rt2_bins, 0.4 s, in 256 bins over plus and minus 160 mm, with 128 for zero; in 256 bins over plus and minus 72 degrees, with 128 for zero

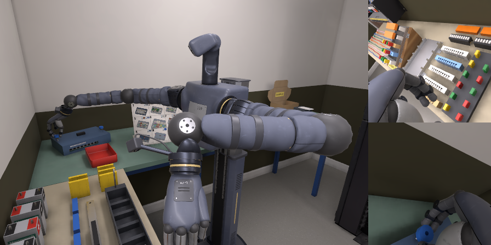R 639 -629 99, 1 2 -100, 80 -60 0, 19, tips 14 29 124, 24 64 125, 7 63 125, -10 43 56, -22 42 51. L 517 458 203, -2 -5 -100, -57 -82 5, 30, tips 15 -24 124, 24 -70 125, 6 -70 125, -10 -40 66, -21 -39 59. Base. Camera 679 719 547, -54 -78 -31, -83 56 1

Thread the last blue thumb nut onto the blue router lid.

0 128 128 118 128 128 128 245 128 128 128 128 128 128 128 128 128 128 128 128 128 128 128 128 128 128 128 128 128 175 128 128 128 128 128 128 128 128 128 128 128 128 128 128 128 128 128 128
